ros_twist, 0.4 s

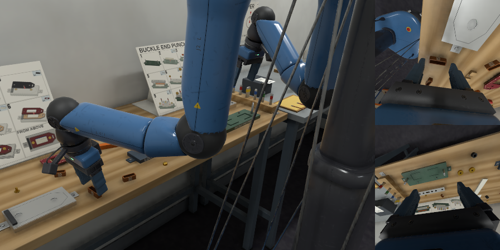R 396 -294 1051, 25 0 -97, 0 100 0, 94. L 373 315 875, 3 -24 -97, 99 15 0, 61. Base. Camera -304 613 1380, 67 -62 -42, -66 -75 4

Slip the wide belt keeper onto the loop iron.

right_twist: {linear: {x: 0.000, y: 0.000, z: 0.000}, angular: {x: 0.00, y: 0.00, z: 0.00}}
right_gripper: {position: 0.094}
left_twist: {linear: {x: 0.000, y: 0.001, z: -0.036}, angular: {x: 0.00, y: 0.00, z: 0.00}}
left_gripper: {position: 0.042}
cmd_vel: {linear: {x: 0.000, y: 0.000}, angular: {z: 0.000}}
